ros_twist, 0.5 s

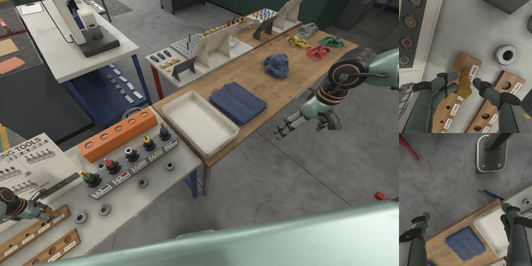R 394 -395 420, 0 0 -100, 0 100 0, 126, tips 0 -75 146, 12 74 147, -12 74 147. L 350 618 77, 0 0 -100, -63 -78 0, 26, tips 0 22 146, 12 -21 147, -12 -22 147. Base. Camera 124 -11 875, 56 -9 -82, -16 -99 0

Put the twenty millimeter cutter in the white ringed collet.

right_twist: {linear: {x: 0.000, y: 0.000, z: 0.000}, angular: {x: 0.00, y: 0.00, z: 0.00}}
right_gripper: {position: 0.126}
right_thumb: {thumb_x: 0.000, thumb_y: 0.000, thumb_z: 0.000}
right_index: {index_x: 0.000, index_y: 0.000, index_z: 0.000}
right_middle: {middle_x: 0.000, middle_y: 0.000, middle_z: 0.000}
left_twist: {linear: {x: 0.000, y: -0.002, z: -0.016}, angular: {x: 0.00, y: 0.00, z: 0.00}}
left_gripper: {position: 0.010}
left_thumb: {thumb_x: 0.000, thumb_y: -0.012, thumb_z: 0.000}
left_index: {index_x: 0.000, index_y: -0.001, index_z: -0.002}
left_middle: {middle_x: 0.000, middle_y: 0.013, middle_z: 0.000}
cmd_vel: {linear: {x: 0.000, y: 0.000}, angular: {z: 0.000}}
